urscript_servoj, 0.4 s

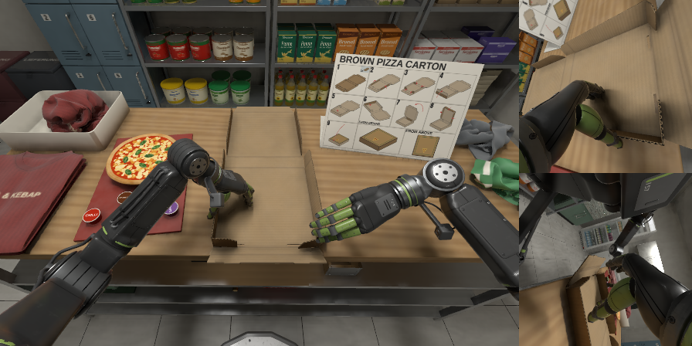R joints 19 49 -20 104 118 -84 -113, 361 -164 104, 24 62 -75, -67 66 34, 96, tips 16 -12 123, 21 105 124, 4 106 125, -13 107 122, -28 103 103. L joints 36 21 -39 101 47 -89 -14, 452 78 29, -9 17 -98, -49 85 20, 96, tips 15 10 124, 21 -106 124, 4 -103 126, -12 -107 122, -28 -105 102. Torso joints 431. Base. Head 0 49. Camera 96 0 577, 66 0 -75, 0 -100 0
servoj([0.3301, 0.8570, -0.3573, 1.8202, 2.0639, -1.4723, -1.9712]) # right
rq_move(0) # right
set_thumb([0.016, -0.012, 0.123]) # right
set_index([0.021, 0.105, 0.124]) # right
set_middle([0.004, 0.106, 0.125]) # right
set_ring([-0.013, 0.107, 0.122]) # right
set_little([-0.028, 0.103, 0.103]) # right
servoj([0.6271, 0.3700, -0.6779, 1.7544, 0.8200, -1.5561, -0.2483]) # left
rq_move(0) # left
set_thumb([0.015, 0.010, 0.124]) # left
set_index([0.021, -0.106, 0.124]) # left
set_middle([0.004, -0.103, 0.126]) # left
set_ring([-0.012, -0.107, 0.122]) # left
set_little([-0.028, -0.105, 0.102]) # left
set_torso([0.431])
set_base([0.000, 0.000, 0.0000])
set_head([-0.0016, 0.8502])

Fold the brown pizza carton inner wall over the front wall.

servoj([0.3949, 0.8313, -0.3944, 1.7795, 2.0661, -1.6712, -2.1909]) # right
set_thumb([0.016, -0.012, 0.124]) # right
set_index([0.021, 0.106, 0.125]) # right
set_little([-0.028, 0.104, 0.103]) # right
servoj([0.6132, 0.3678, -0.6861, 1.7335, 0.8163, -1.5345, -0.2611]) # left
rq_move(32) # left
set_thumb([0.016, -0.009, 0.128]) # left
set_middle([0.005, -0.110, 0.125]) # left
set_base([0.000, 0.000, -0.0001])
set_head([0.0008, 0.8484])
